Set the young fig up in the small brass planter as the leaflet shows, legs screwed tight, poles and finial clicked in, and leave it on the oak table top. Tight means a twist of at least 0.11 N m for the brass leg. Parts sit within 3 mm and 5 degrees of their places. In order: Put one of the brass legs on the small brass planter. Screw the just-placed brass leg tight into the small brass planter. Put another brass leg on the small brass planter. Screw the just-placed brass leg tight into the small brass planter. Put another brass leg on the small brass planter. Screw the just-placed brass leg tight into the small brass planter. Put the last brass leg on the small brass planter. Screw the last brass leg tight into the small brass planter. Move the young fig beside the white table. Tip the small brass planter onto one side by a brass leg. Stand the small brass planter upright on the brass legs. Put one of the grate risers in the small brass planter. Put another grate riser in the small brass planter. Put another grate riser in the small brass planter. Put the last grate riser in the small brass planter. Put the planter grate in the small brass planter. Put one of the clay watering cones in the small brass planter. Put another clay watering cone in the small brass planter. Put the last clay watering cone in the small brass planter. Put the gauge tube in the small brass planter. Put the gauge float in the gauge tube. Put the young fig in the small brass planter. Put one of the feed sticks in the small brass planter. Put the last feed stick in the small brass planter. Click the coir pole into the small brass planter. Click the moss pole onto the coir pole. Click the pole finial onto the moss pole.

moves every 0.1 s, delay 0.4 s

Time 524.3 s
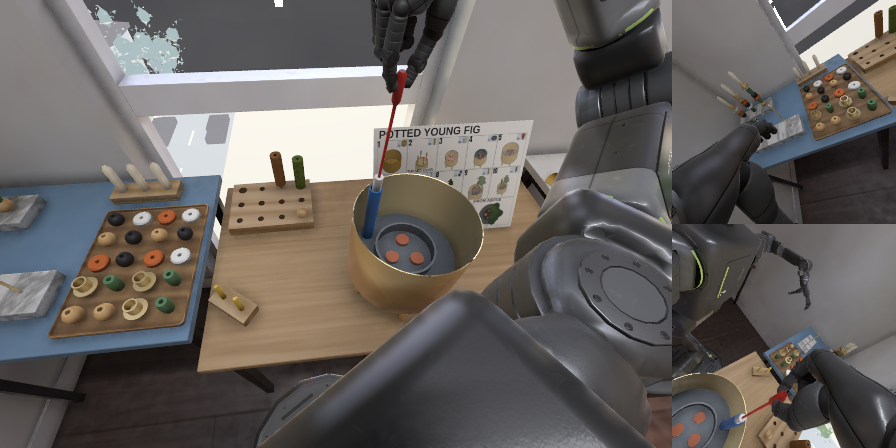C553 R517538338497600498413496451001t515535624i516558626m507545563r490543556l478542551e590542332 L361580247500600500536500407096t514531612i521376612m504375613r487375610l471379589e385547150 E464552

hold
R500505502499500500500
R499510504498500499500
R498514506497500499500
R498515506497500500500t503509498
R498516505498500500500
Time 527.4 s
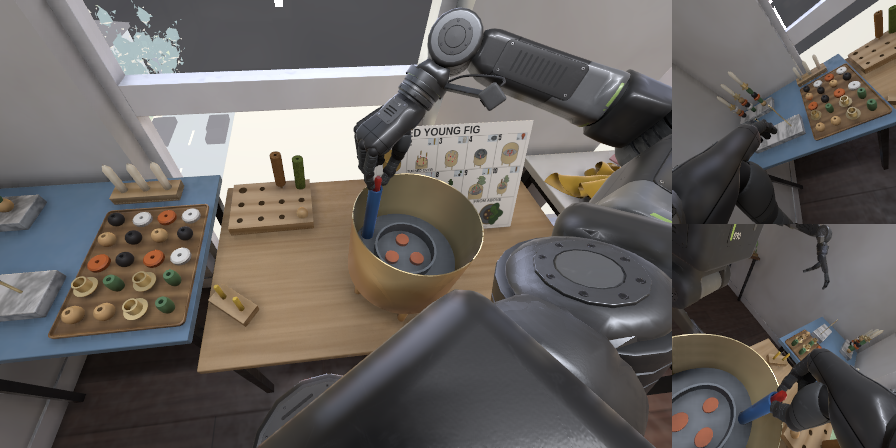C553 R516583340497600493413494452004t517533625i516560626m507545563r490543556l478542551e602546320 L361580247500600500536500407096t514531612i521376612m504375613r487375610l471379589e385547150 E464552

R514478515502525499500t499493500m500499507r500498507l501498506
R525483524503535498500m500499507l501499503e522491471
R535491527503538498500m499500506r500500504l500500503
R537499525502535498500m499500504r500500502l500500502
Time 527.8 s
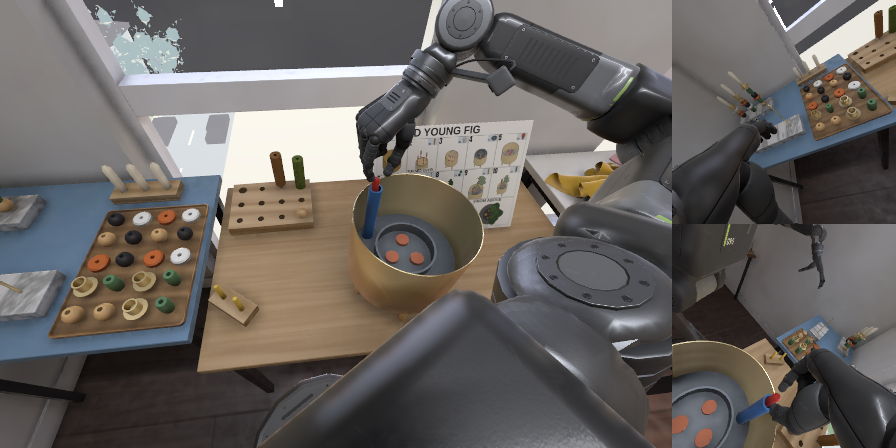C553 R517577341498600494410496457011t516529624i516565625m507544565r490542558l478541552e602546320 L361580247500600500536500407096t514531612i521376612m504375613r487375610l471379589e385547150 E464552

R528504516502526498500r500500502
R515505509501516499500r500500502l501500502
R505504504501507499500
Rl500500501
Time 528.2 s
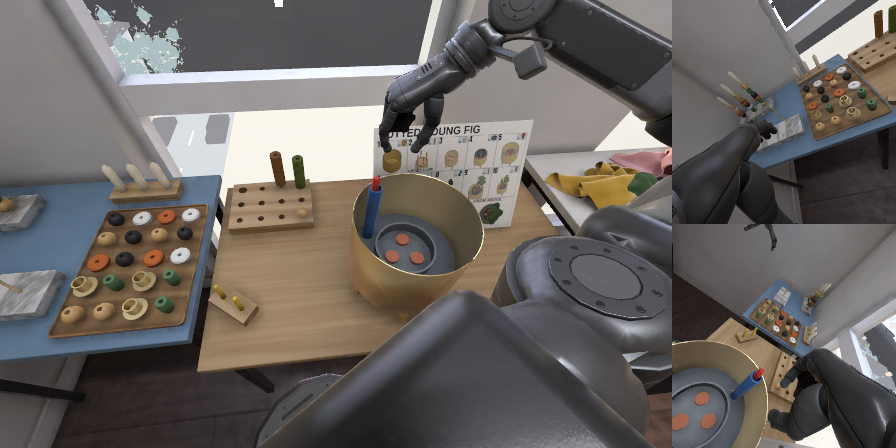C553 R530571351499600499400499509018t515523625i515571625m506543573r490541564l478540557e612541305 L361580247500600500536500407096t514531612i521376612m504375613r487375610l471379589e385547150 E464552

hold
R500499500500500500500
R500499500
B500502497
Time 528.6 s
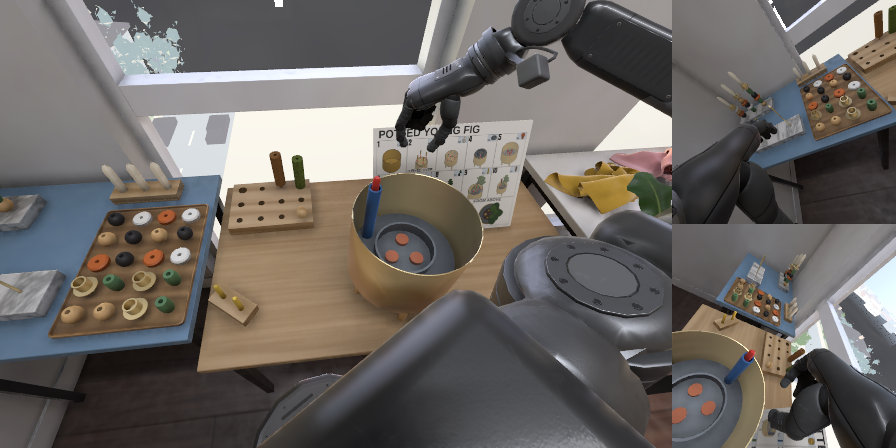C553 R534573354500600500403500524018t515523625i515571625m506543574r490541566l479540559e614539300 L361580247500600500536500407096t514531612i521376612m504375613r487375610l471379589e385547150 E464552

B500510487
B500521471
B501531456
B502540444
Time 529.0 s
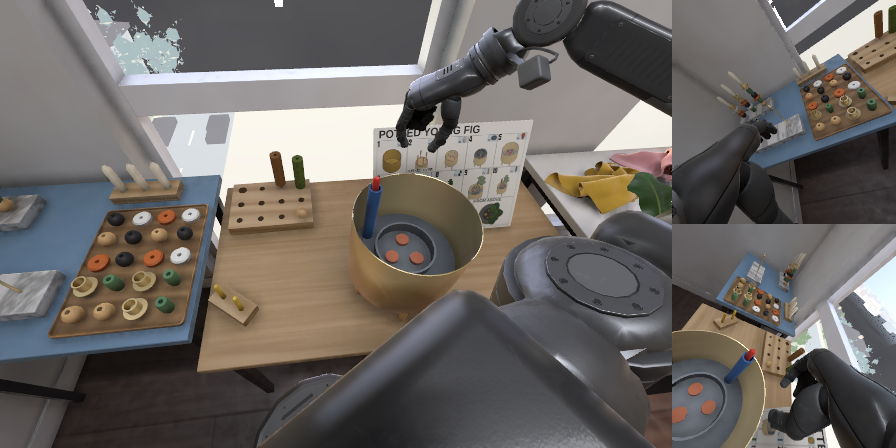C553 R534573353500600500403500524018t515523625i515571625m506543574r490541566l478539559e614539300 L361580247500600500536500407096t514531612i521376612m504375613r487375610l471379589e385547150 E464552

B502547435
B502550430
B502550430
B502547434
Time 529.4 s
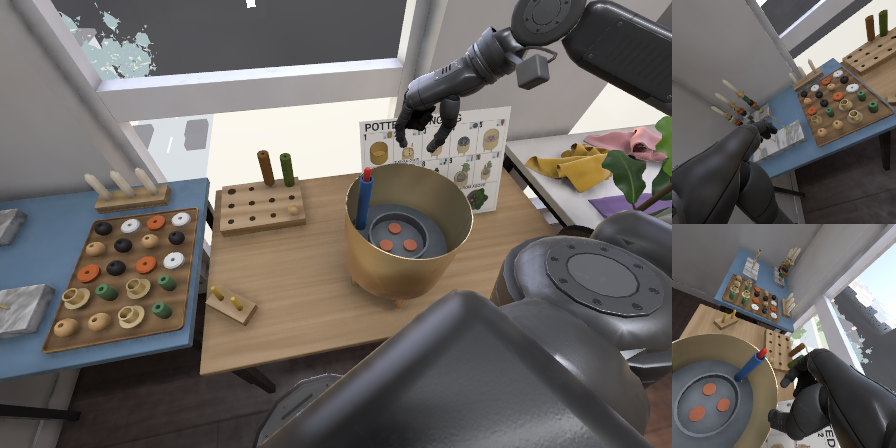C553 R533573353500600500403500524018t515523625i515571625m506543574r490541566l478539559e613539303 L360580246500600500536500407096t514531612i521376612m504375613r487375610l471379589e387547148 E464552

B502542441
B502535452
B501525465
B500513481
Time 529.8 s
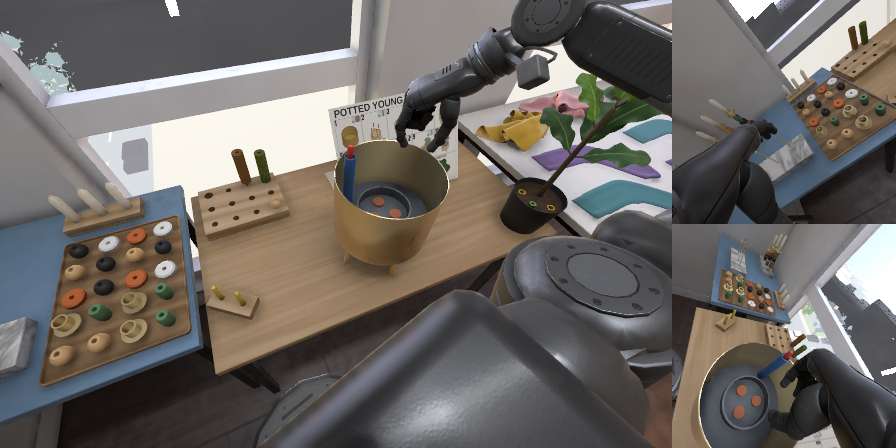C553 R534573354500600500403500524018t515523625i515571625m506543574r490541566l478539559e614539301 L361580247501600500536500407096t514531612i521376612m504375613r487375610l471379589e385547151 E464552

hold
hold
hold
hold
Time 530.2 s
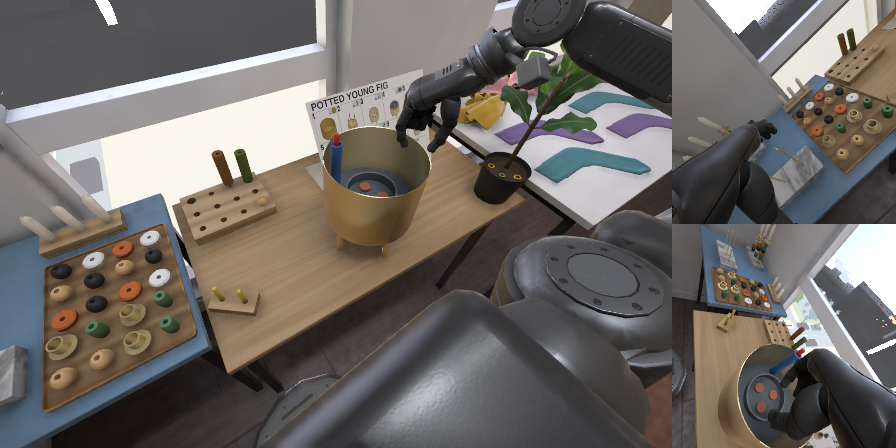C553 R535573354500600500403500524018t515523625i515571625m506543574r490541566l478539559e616539301 L361581248501600500536500407096t514531612i521376612m504375613r487375610l471379589e386547151 E464552

hold
hold
hold
hold
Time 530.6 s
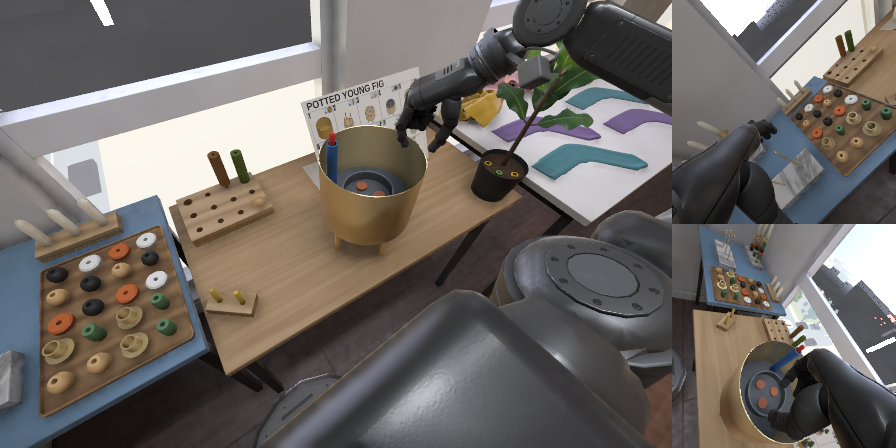C553 R534573353500600500403500524018t515523625i515571625m506543574r490541566l478539559e613539299 L361580247500600500536500407096t514531612i521376612m504375613r487375610l471379589e384547150 E464552

hold
Rt500499500i500501501m500501501
Rt500492501i500509502m500501512r500500503l501499501
Rt500479501i502521501m499510532r499501525l502497513
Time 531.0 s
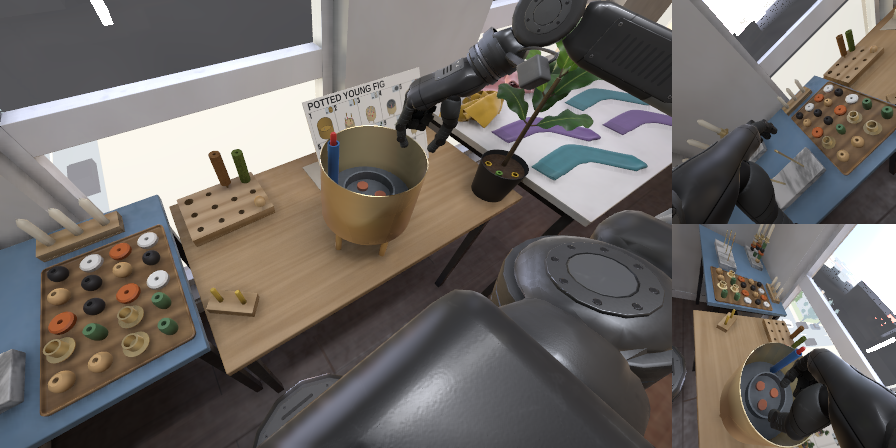C553 R534573353500600500403500524018t515523625i515571625m506543574r490541566l478539559e614539300 L361580247500600500536500407096t514531612i521376612m504375613r487375610l471379589e385547150 E464552

Rt500473499i503525499m498538546r497526550l499509538
Rt500475498i503520498m498559536r497559548l493541546
Rt500484497i504512498m499550516r499557526l491562527
Ri503507498r500532506l492550504
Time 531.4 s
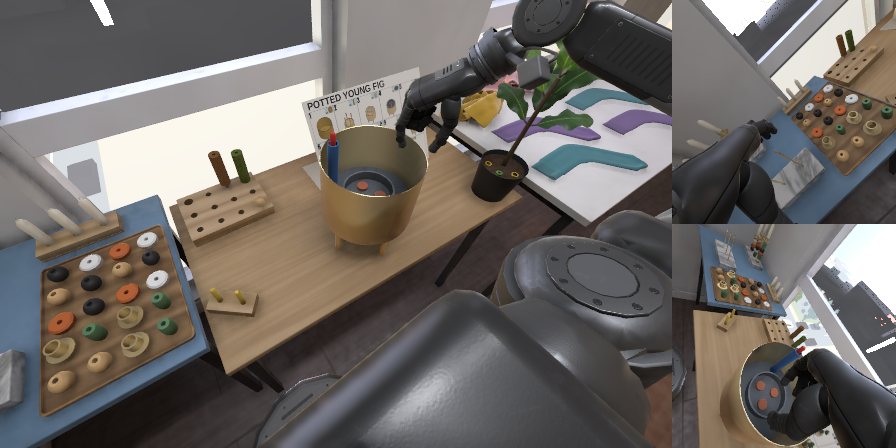C553 R534573353500600500403500524034t515514626i516582627m506544590r490539575l480537564e614539300 L361580247500600500536500407096t514531612i521376612m504375613r487375610l471379589e385547150 E464552

Ri502504499m500509499r500514498l499526493
Rr500509498l501510495
hold
Re500508502
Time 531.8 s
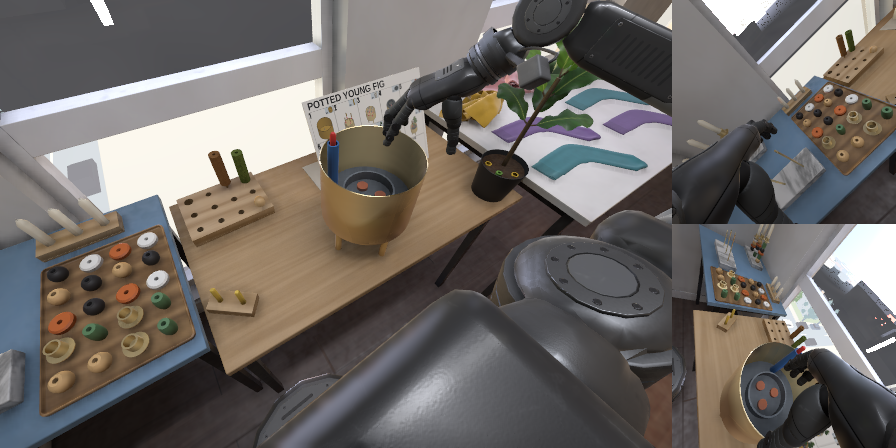C553 R534573353500600500403500524096t515490623i520603625m504602626r488596623l472588609e614539300 L361580247500600500536500407096t514531612i521376612m504375613r487375610l471379589e385547150 E464552

Re499513504
Re499516505
Re499514504
Re499512504
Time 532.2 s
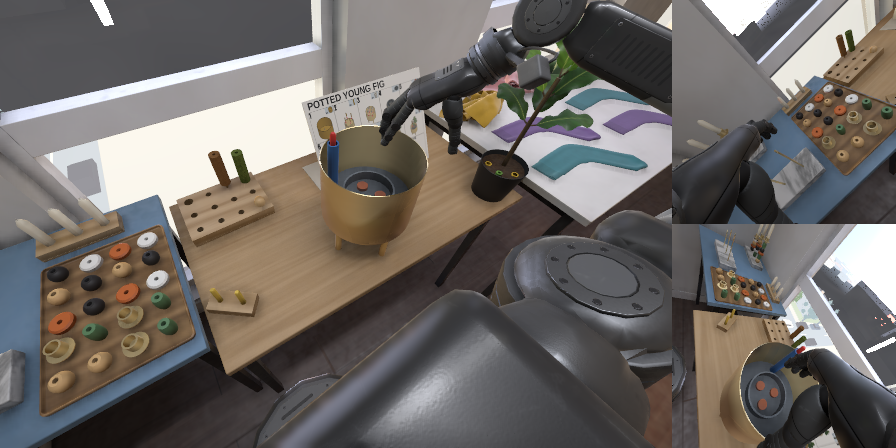C553 R534573353500600500403500524096t515488623i521606624m504607625r488607621l472604602e614540300 L361580247500600500536500407096t514531612i521376612m504375613r487375610l471379589e385547150 E464552

Re499513505
Re498512505
Re498512504 Le500502500
Re497512504 Le500500500
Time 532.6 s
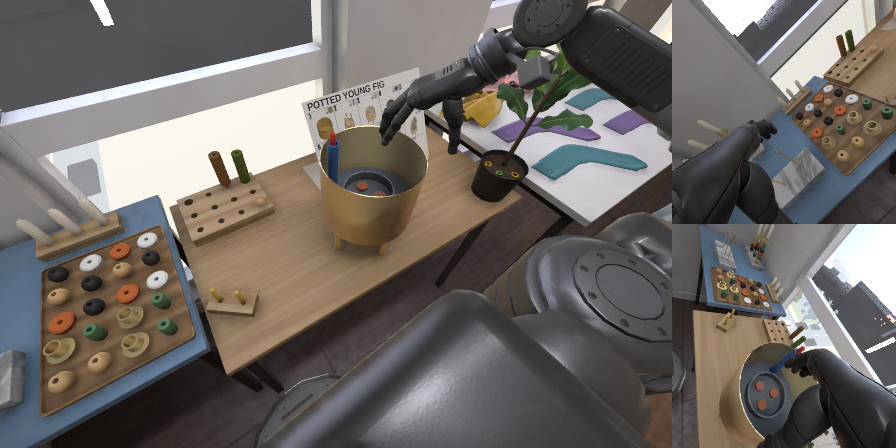C553 R534573353500600500403500524096t515488623i521606624m504607625r488607621l472604602e614545301 L361580247500600500536500407096t514531612i521376612m504375613r487375610l471379589e385547150 E464552

Re497511503
Re497511503
Re497511503 Le499499500
Re497512503
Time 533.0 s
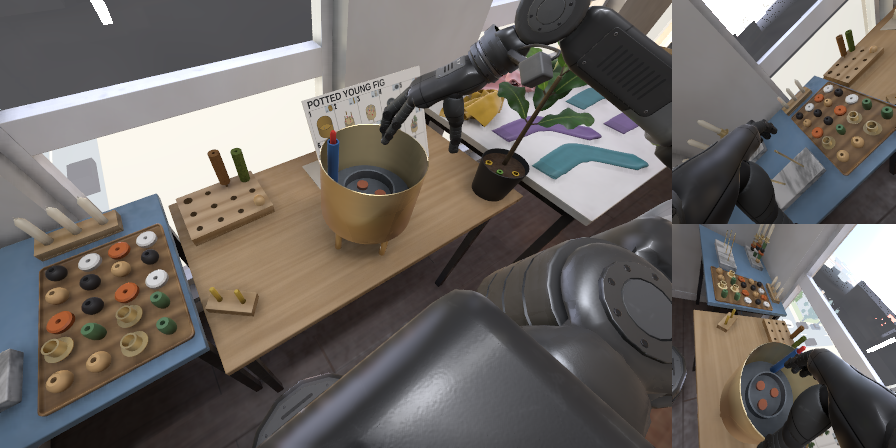C553 R534572353500600500403500524096t515488623i521606624m504607625r488607621l472604602e613551303 L361579247500600500536500407096t514531612i521376612m504375613r487375610l471379589e385547150 E464552

Re496513505
Re495513505
Re495513505
Re495510505
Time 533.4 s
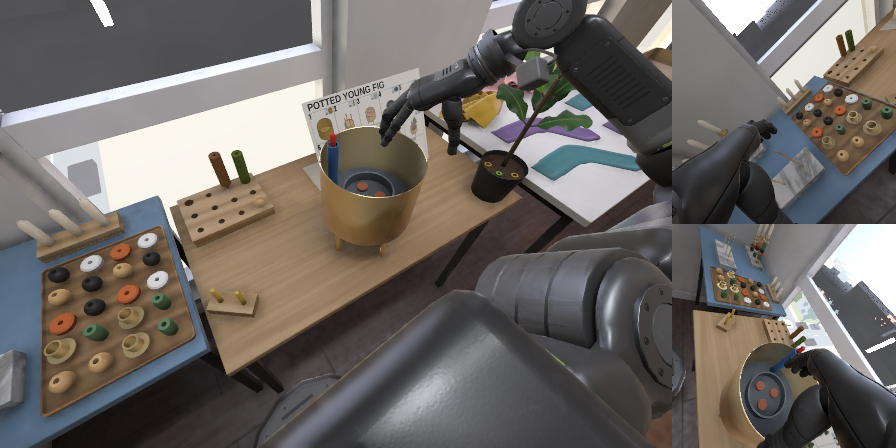C553 R534573353500600500403500524096t515488623i521606624m504607625r488607621l472604602e611557305 L361580247500600500536500407096t514531612i521376612m504375613r487375610l471379589e385547150 E464552

Re495514504
Re494514505
Re493513506
Re492515506
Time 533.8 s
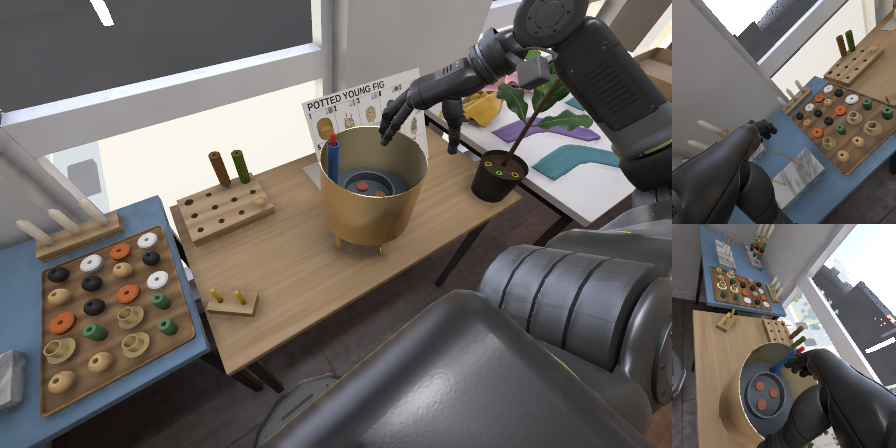C553 R534573353500600500403500524096t515488623i521606624m504607625r488607621l472604602e610560306 L361580247500600500536500407096t514531612i521376612m504375613r487375610l471379589e385547150 E464552

Re490517507
hold
hold
hold
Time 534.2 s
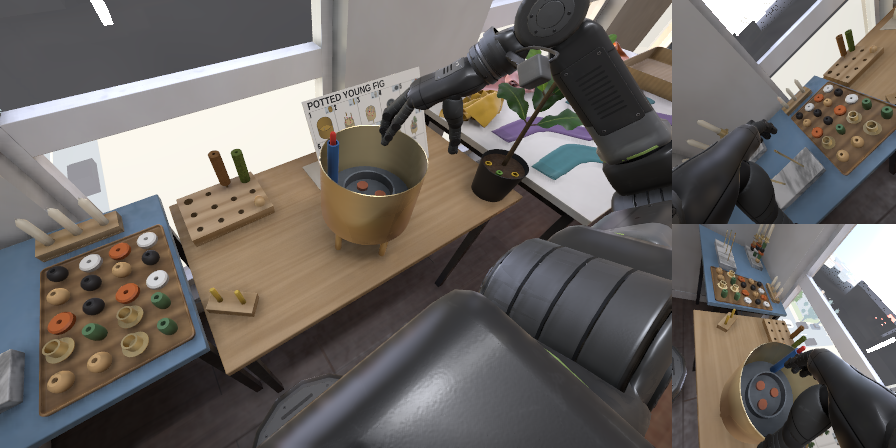C553 R534573353500600500403500524096t515488623i521606624m504607625r488607621l472604602e606567309 L361580247500600500536500407096t514531612i521376612m504375613r487375610l471379589e385547150 E464552

hold
hold
hold
hold
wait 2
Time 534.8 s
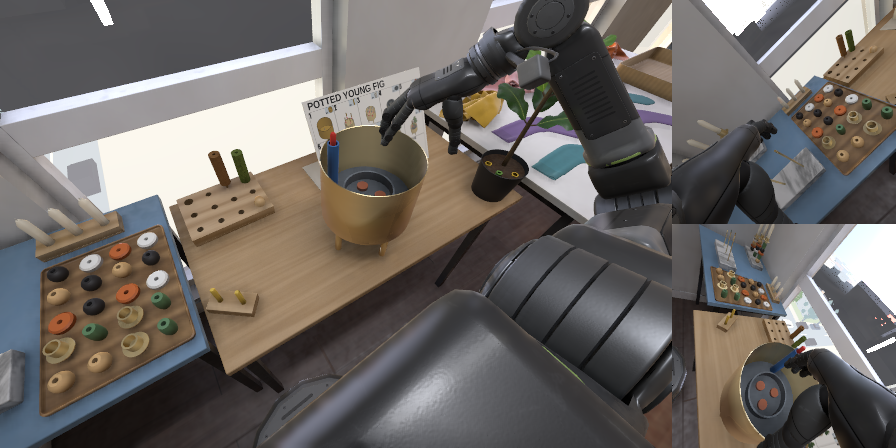C553 R534573353500600500403500524096t515488623i521606624m504607625r488607621l472604602e605570310 L361580247500600500536500407096t514531612i521376612m504375613r487375610l471379589e385547150 E464552

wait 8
R501499502
R502499503501501499500
R503498503
R505497504502502498500
R506497505502502498500e504495497
R507496506502502498500e506491496
R508495506503502498500e504492497
R509494507503503497500e504493497
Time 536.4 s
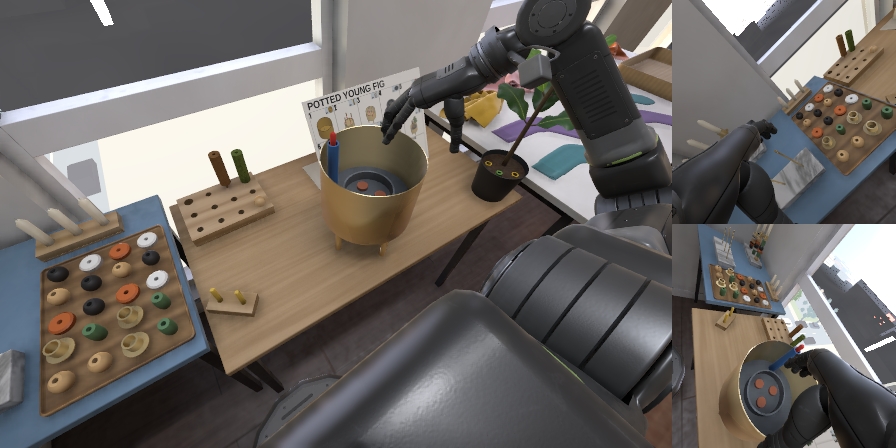C553 R535572354501600501403501525096t515488623i521606624m504607625r488607621l472604602e605570310 L361580247500600500536500407096t514531612i521376612m504375613r487375610l471379589e385547150 E464552

R509494507504503497500e504491497
R509493508504503496500e505489497
R509492509504503496500e504490498
R510490510505503496500e503487499
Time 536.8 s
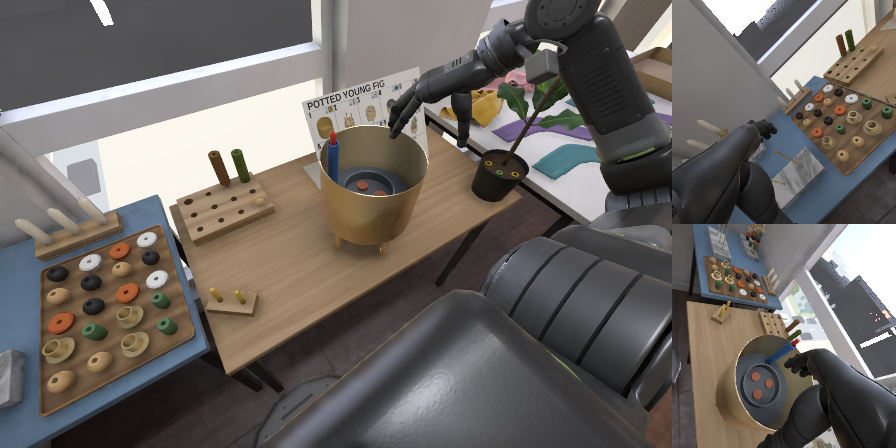C553 R539571356504600505404502528096t515488623i521606624m504607625r488607621l472604602e607567309 L361580247500600500536500407096t514531612i521376612m504375613r487375610l471379589e385547150 E464552

R510489510505502495500e504486499
R509488510506502495500e504486498
R507487510506502495500e502486501
R506486511506502495500e502485501
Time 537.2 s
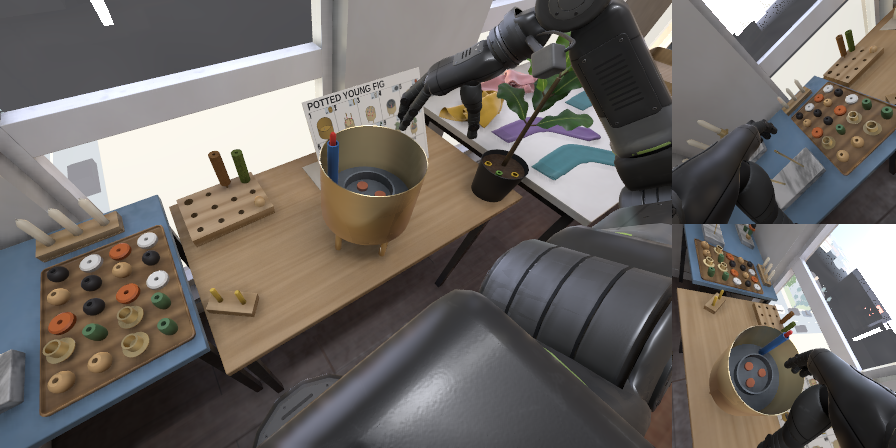C553 R543568360510599511406506533096t515488623i521606624m504607625r488607621l472604602e609562308 L361580247500600500536500407096t514531612i521376612m504375613r487375610l471379589e385547150 E464552

R505487511506501495500e501485502
R503484512507501495500e500484503
R502485512507500494500e500486504
R499483512507500495500e498486507
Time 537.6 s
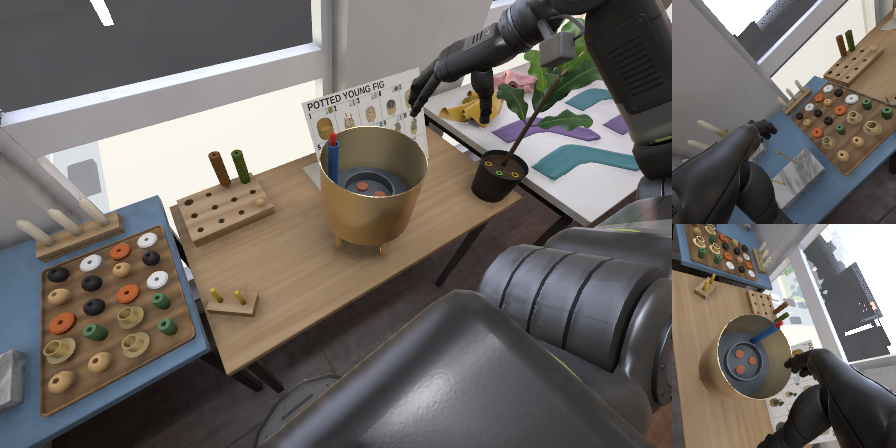C553 R548562364517597518407509536096t515488623i521606624m504607625r488607621l472604602e610556308 L361580247500600500536500407096t514531612i521376612m504375613r487375610l471379589e385547150 E464552

R497484512507499495500e497488508
R495485512507498495500e496488507 Le500500500
R493485513507498496500e495488508 Le500501500
R491486513507498497500e494490509 Le500502500
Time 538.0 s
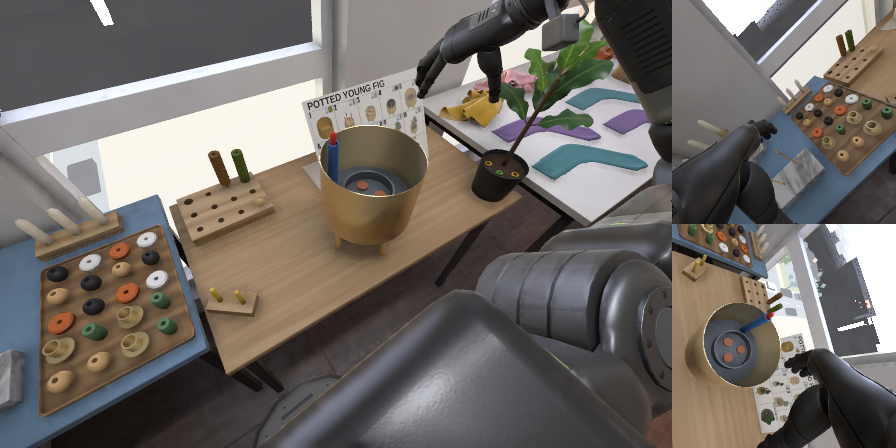C553 R550556369524593528408512538096t515488623i521606624m504607625r488607621l472604602e609550309 L361580247500600500536500407096t514531612i521376612m504375613r487375610l471379589e385547150 E464552

R490487513506497497500
R489488512506497497500
R488490512506497498500
R487491512505497499500
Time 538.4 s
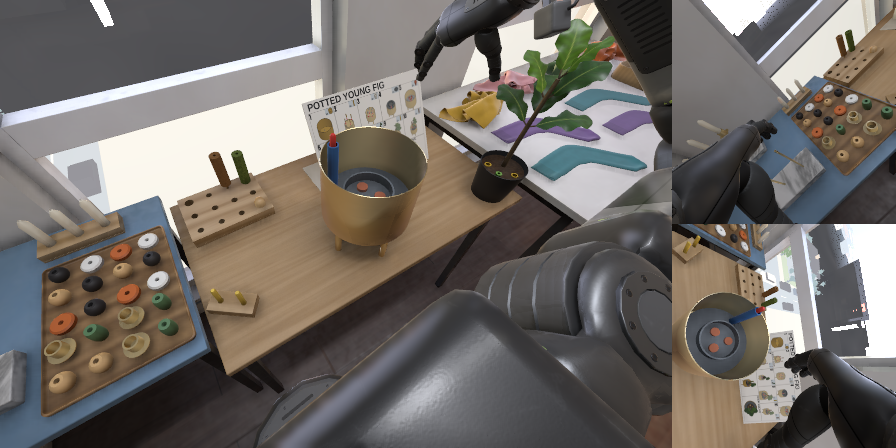C553 R548550375529588537408514537096t515488623i521606624m504607625r488607621l472604602e607546313 L361581247500600500536500407096t514531612i521376612m504375613r487375610l471379589e385548150 E464552

R487493513505497500500e490501511
R487495512505497500500e493501509 Le500499499
R488497512504497501500e495501507
R490498512503497502500e497499504
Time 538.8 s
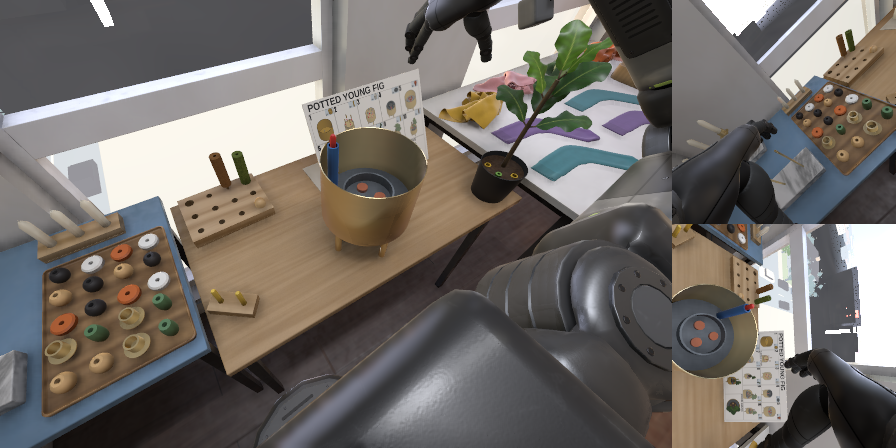C553 R544546379530584545407514535096t515488623i521606624m504607625r488607621l472604602e604544317 L361581247500600500536500407096t514531612i521376612m504375613r487375610l471379589e385548150 E464552

R492502512503498502500e498501502
R495503512502499503500e500501500
R498505512502499503500e502501498
R501507512501500503500e504501496
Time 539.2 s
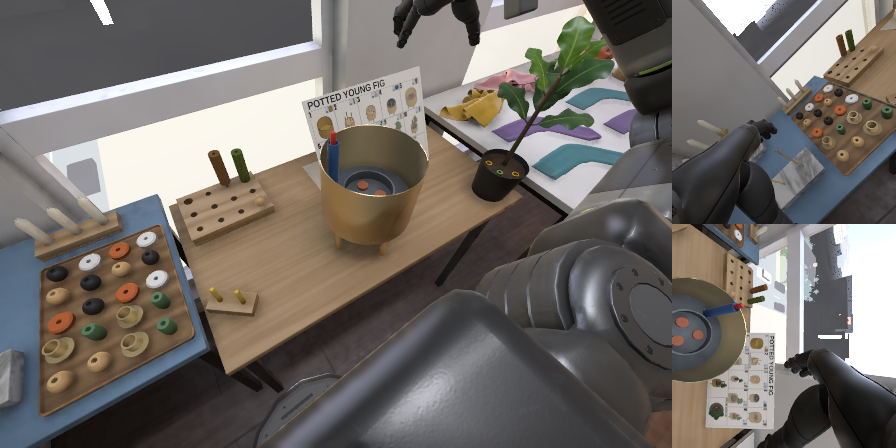C553 R538543385527581552406511531096t515488623i521606624m504607625r488607621l472604602e601543321 L361580247500600500536500407096t514531612i521376612m504375613r487375610l471379589e385547150 E464552

R503508512501501504500e504501494
R506510512501502504500e506502493
R511512512500503504500e507503491
R514513511500504504500e508501489
